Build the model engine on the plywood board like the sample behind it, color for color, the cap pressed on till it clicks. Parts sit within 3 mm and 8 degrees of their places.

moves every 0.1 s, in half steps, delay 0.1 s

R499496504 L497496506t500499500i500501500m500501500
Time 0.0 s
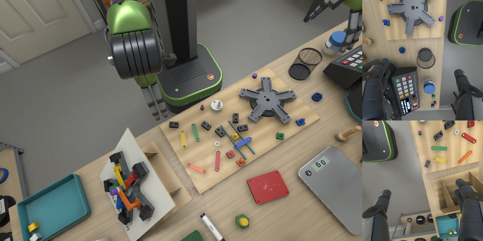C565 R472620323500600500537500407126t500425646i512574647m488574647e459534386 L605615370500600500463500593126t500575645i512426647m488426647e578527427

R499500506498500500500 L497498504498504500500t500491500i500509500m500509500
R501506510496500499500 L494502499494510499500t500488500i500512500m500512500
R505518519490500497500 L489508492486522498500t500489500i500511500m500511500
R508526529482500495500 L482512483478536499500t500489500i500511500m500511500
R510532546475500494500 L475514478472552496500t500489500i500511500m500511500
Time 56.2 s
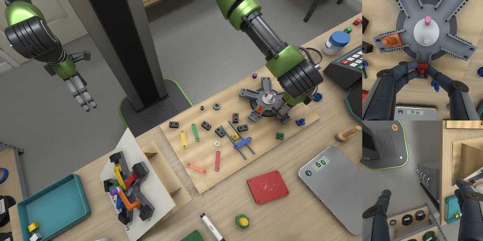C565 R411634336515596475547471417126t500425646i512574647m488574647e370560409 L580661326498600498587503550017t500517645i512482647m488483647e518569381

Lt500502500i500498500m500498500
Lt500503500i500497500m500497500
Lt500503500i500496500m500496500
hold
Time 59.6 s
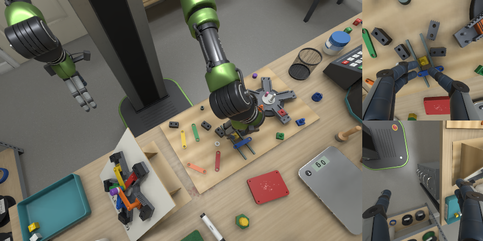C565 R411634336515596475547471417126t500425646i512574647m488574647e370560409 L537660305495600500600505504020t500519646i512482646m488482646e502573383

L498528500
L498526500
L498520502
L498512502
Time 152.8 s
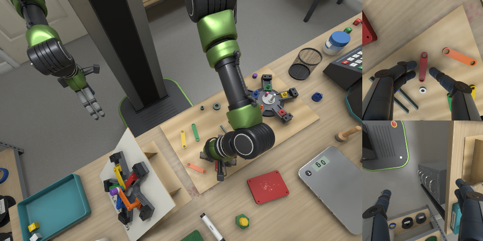C565 R411649335515596475547471417126t500425646i512574647m488574647e370575409 L520668285505600499401505514025t500522645i512480646m488479646e512571356

hold
Lt500495500i500504500m500504500
hold
Lt500495500i500504500
Lt500495500i500504500m500504500
Lt500495500i500504500m500504500
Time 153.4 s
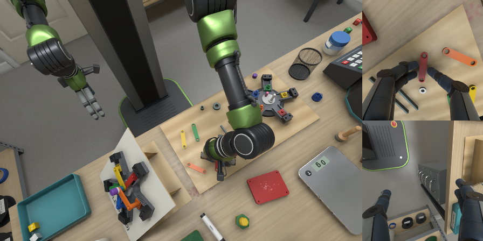C565 R411649336515596475547471417126t500425646i512574647m488574647e370575409 L520668285505600499401505514018t500517645i512483646m488483646e512571356

Lt500495500i500504500
Lt500495500i500504500m500504500
Lt500495500i500504500m500504500
Lt500495500i500505500m500504500
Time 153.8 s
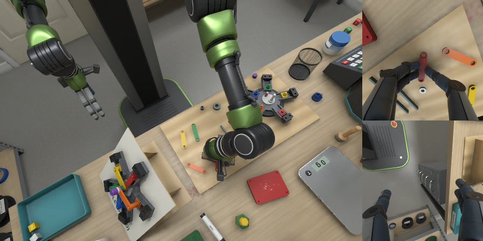C565 R411649336515596475547471417126t500425646i512574647m488574647e370575409 L520668285505600499401505514008t500512645i512488646m488486646e512571356

Lt500501500i500505500m500504500
Lt500501500i500505500m500504501
Li500506500m500504501
Lm500505500
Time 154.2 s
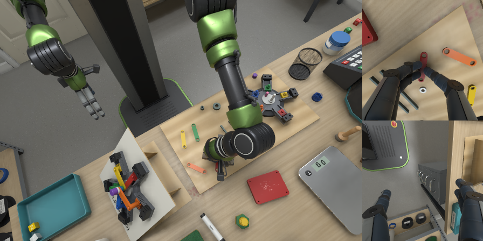C565 R411649336515596475547471417126t500425646i512574647m488574647e370575409 L520667285505600499401505514003t500511646i512491647m488491647e512571356

Lt500497499i500502499m500502499
Lt500494497i500504497m500504497
Lt500493497i500505497m500504497
hold
hold
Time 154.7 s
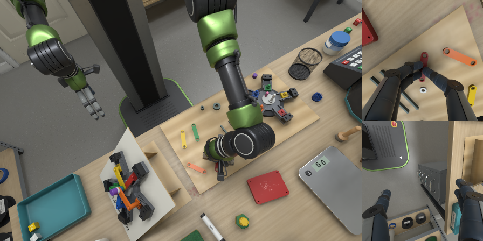C565 R411649335515596475547471417126t500425646i512574647m488574647e370575409 L520668285505600499401505514000t500508645i512492647m488492646e512571356

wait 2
L497488504
L499472504
L509444509500496500500
L521424519500492500500
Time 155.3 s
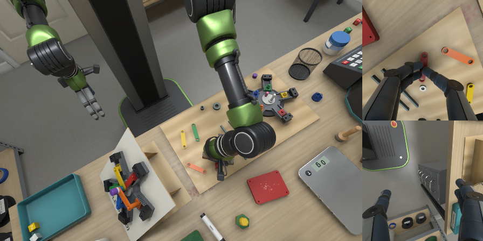C565 R411649335515596475547471417126t500425646i512574647m488574647e370575409 L520665285505600499401505514000t500509645i512492647m488492646e511572357

L552424546500482502500
L581438570500474502500
L604456592500466502500
L611466597500462502500
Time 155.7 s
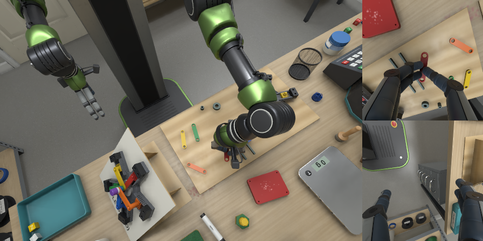C565 R411649336515596475547471417126t500425646i512574647m488574647e370575409 L529654292504600499400505504000t500509645i512492647m488492646e511580368

L613470599500460502500
L613470597500460502500
L613470599502460500500
L613468597502462500500
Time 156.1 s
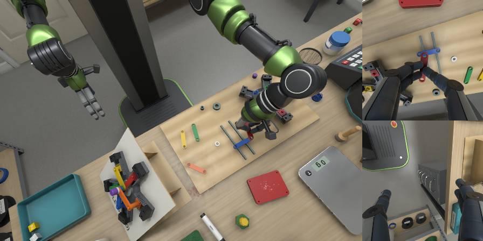C565 R412649336515596475547471417126t500425646i512574647m488574647e370575409 L548649308503600499402503481000t500509645i512492647m488492646e515585382

L613470599502462500500
L612470595500462500500
L600484589500464500500
L586500575502470500500
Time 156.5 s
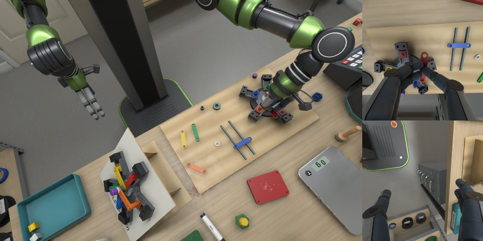C565 R412649336515596475547471417126t500425646i512574647m488574647e370575409 L566644324502600500408502460000t500509645i512492647m488492646e518587389

L557516553502480500500
L532526529
L510522512
hold
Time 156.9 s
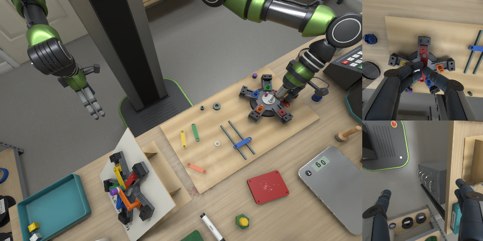C565 R412649336515596475547471417126t500425646i512574647m488574647e370575409 L576647332501600501413502450000t500509645i512492647m488492646e522587393

hold
hold
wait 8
L500502502498498500500
L499504504496498499500
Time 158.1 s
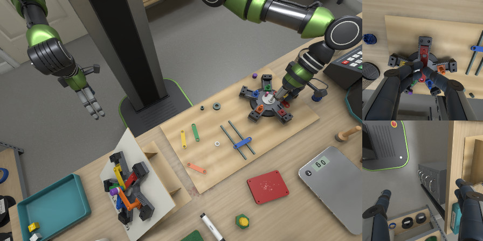C565 R412649336515596475547471417126t500425646i512574647m488574647e370575409 L576648332502600501413502450000t500509645i512492647m488492646e522587393

L499508504
L500512502
L500522502
L500530502
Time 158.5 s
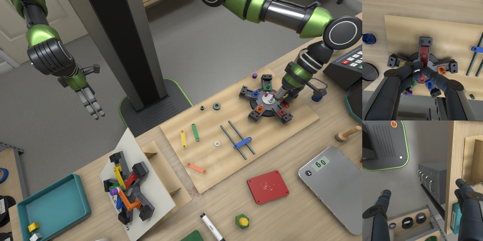C565 R412649336515596475547471417126t500425646i512574647m488574647e370575409 L576649332502600500414502449000t500509645i512492647m488492646e522587393

L498536502
L498538502
L498530502
L498522502
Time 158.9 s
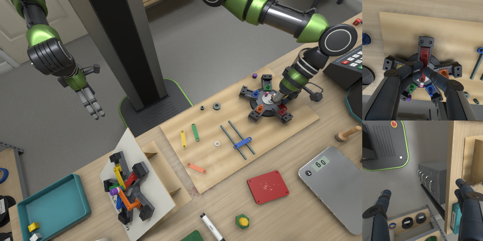C565 R412649336515596475547471417126t500425646i512574647m488574647e370575409 L576655333502600500414501449000t500509645i512492647m488492646e522587393

L498516502
L498514502
hold
hold
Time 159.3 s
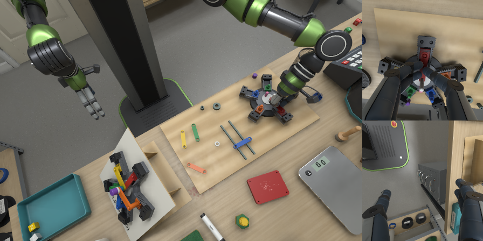C565 R412649336515596475547471417126t500425646i512574647m488574647e370575409 L576658333502600500414502449000t500509645i512492647m488492646e523587393

hold
hold
Lt500496498i500504498m500503498
Lt500499499i500500499m500500499
Lt500503500i500497500m500497500
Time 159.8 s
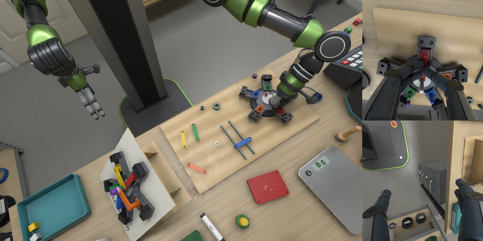C565 R412649336515596475547471417126t500425646i512574647m488574647e370575409 L576659333502600500414502449000t500509645i512492646m488492646e523587393

Lt500505501i500495500m500495501
hold
L500498500
hold
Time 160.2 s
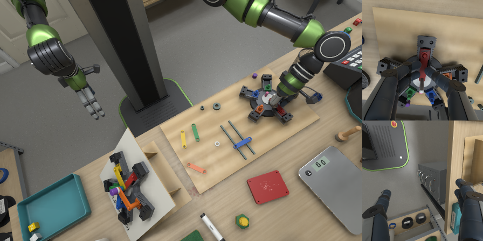C565 R412649336515596475547471417126t500425646i512574647m488574647e370575409 L576659333502600500414502449008t500513645i512488646m488488646e523587393

hold
hold
L498486502
L498470502t500504500i500496500m500496500
L498442502t500508500i500492500m500492500
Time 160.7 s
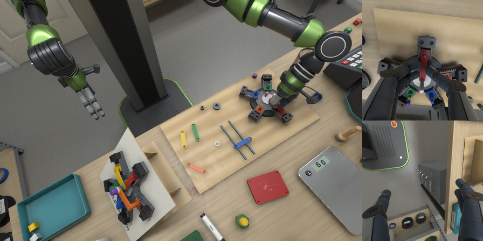C565 R412649336515596475547471417126t500425646i512574647m488574647e370575409 L576658333502600500414502450009t500514646i512487646m488487647e523586393

L492422499500502500500
L463422491500506500500
L428438480500510500500
L393470468502514498500
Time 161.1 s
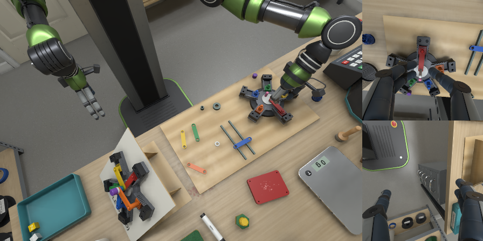C565 R412649336515596475547471417126t500425646i512574647m488574647e370575409 L574647332502600499413502451024t500521646i512480646m488480647e521587394

L372496461502518498500
L361514458502518498500
L359520457500520500500
L358522459500518500500
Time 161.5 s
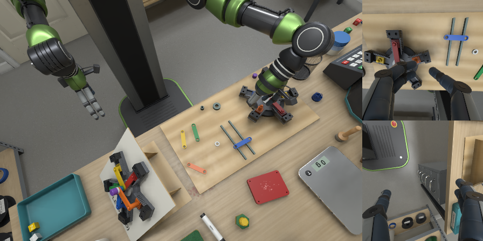C565 R411649336515596475547471417126t500425646i512574647m488574647e370575409 L553646325504600501409504460025t500521646i512480646m488480647e511590396

L360524460500520500500
L360524460500518500500
L359524457500520500500
L359522457500520500500
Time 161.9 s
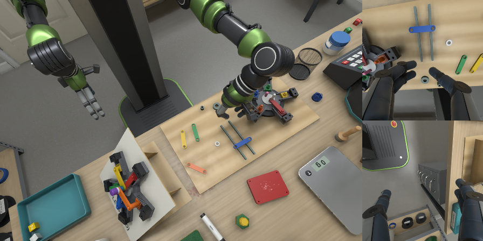C565 R411649336515596475547471417126t500425646i512574647m488574647e370575409 L530650318504600501405504470025t500521646i512480646m488480647e503592398

L359522457500520500500
L360522460500518500500
L362524460500518500500
L378530464500516500500
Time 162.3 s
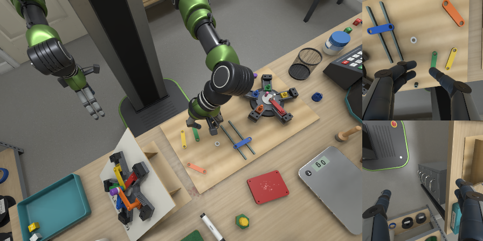C565 R411649336515596475547471417126t500425646i512574647m488574647e370575409 L507654311505600501402505481025t500521646i512480646m488480647e499592397

L397536469500514500500
L432540480500510502500
L463536489
L486526498
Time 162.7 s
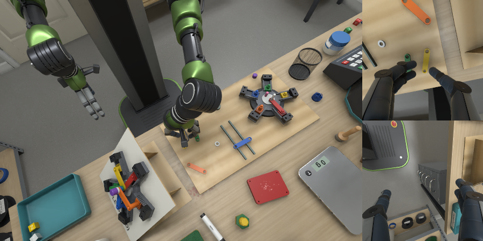C565 R411649336515596475547471417126t500425646i512574647m488574647e370575409 L491660306506600501401506488025t500521646i512480646m488480647e496591393

hold
hold
hold
hold
hold
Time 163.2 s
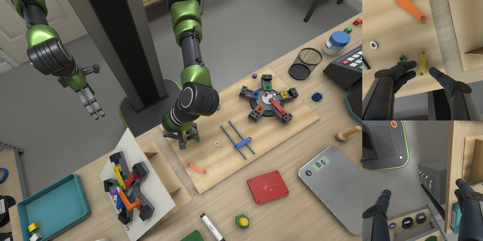C565 R411649336515596475547471417126t500425646i512574647m488574647e370575409 L490662306505600501401505489025t500521646i512480646m488480647e496591392

hold
hold
hold
L502500500
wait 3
L500504500
L502512500
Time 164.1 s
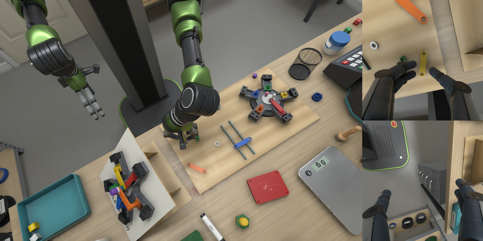C565 R411649336515596475547471417126t500425646i512574647m488574647e370575409 L490662305505600501401505489025t500521646i512480646m488480647e496591392

L502522500
L504528501
L502526502
L502520502
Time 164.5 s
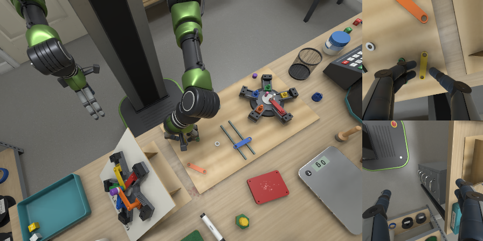C565 R411649336515596475547471417126t500425646i512574647m488574647e370575409 L491666305505600501401505489025t500521646i512480646m488480647e496591391

L500512502
hold
hold
hold
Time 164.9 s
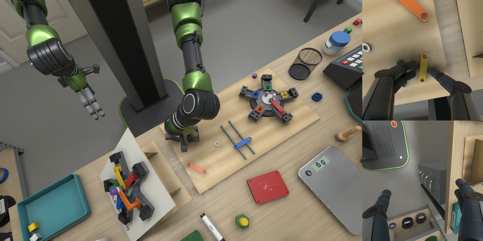C565 R411649336515596475547471417126t500425646i512574647m488574647e370575409 L491668305505600501401505489025t500521646i512480646m488480647e496591390

Lt500496500i500504500m500504500
Lt500495500m500505500
Lt500495500i500505500m500505500
Lt500495500i500505500m500505500
Lt500495500i500505500m500505500
Lt500495500i500505500m500505500
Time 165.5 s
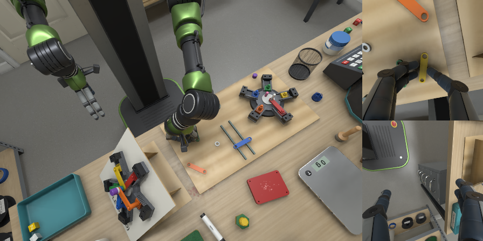C565 R411649336515596475547471417126t500425646i512574647m488574647e370575409 L491668305505600501401505489015t500516646i512484646m488485647e496591390

Lt500495500i500505500m500505500
Lt500495500i500505500m500505500
Lt500499500i500501500m500501500
Lt500496498i500502499m500503498
